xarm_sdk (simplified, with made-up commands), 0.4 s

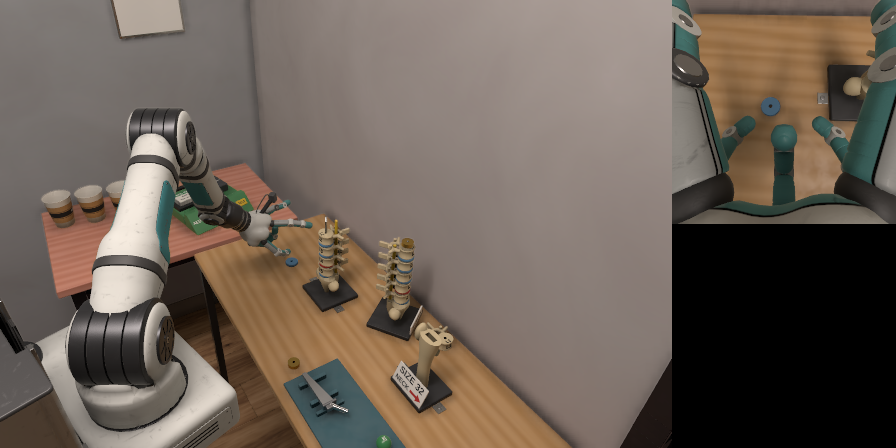R 648 369 124, 72 -17 -68, -67 -44 -60, 102, tips 0 -113 134, 103 -33 136, 25 35 146, 12 -17 93, -41 -13 147. Base. Camera -75 -541 963, 60 57 -56, 70 -72 1
arm.set_servo_cartesian([648.1, 368.8, 123.6, -138.5, -25.3, -77.3])
arm.set_gripper_position(546)
arm.move_thumb(0.0, -113.1, 133.7)
arm.move_index(103.1, -33.1, 135.7)
arm.move_middle(24.9, 34.9, 146.4)
arm.move_ring(12.1, -16.6, 93.4)
arm.move_little(-41.0, -13.5, 146.7)
base.move(0.0, 0.0, 0.0)

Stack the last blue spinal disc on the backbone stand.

arm.set_servo_cartesian([679.4, 388.5, 61.7, -134.4, -27.8, -69.9])
arm.set_gripper_position(548)
arm.move_index(102.4, -33.4, 136.3)
arm.move_middle(25.6, 35.5, 146.7)
arm.move_ring(12.1, -16.6, 93.2)
arm.move_little(-41.1, -13.6, 146.7)
base.move(0.0, 0.1, 0.0)
